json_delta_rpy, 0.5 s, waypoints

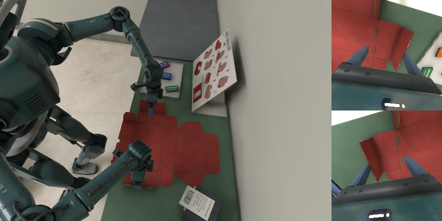R 489 -163 79, 0 6 -100, 0 100 6, 97. L 487 168 80, 1 -7 -100, 0 100 -7, 97. Base. Camera 549 -448 867, 1 61 -79, 99 10 8

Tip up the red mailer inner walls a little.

{"right": {"position": {"x": -0.3, "y": -38.6, "z": -10.1}, "rotation": {"roll": 1.8, "pitch": 0.4, "yaw": 0.4}, "grip": 0.87}, "left": {"position": {"x": 0.3, "y": 38.8, "z": -9.8}, "rotation": {"roll": -1.9, "pitch": 0.3, "yaw": -0.3}}, "base": {"forward": 0.0, "left": -0.1, "turn_left": 0.0}}
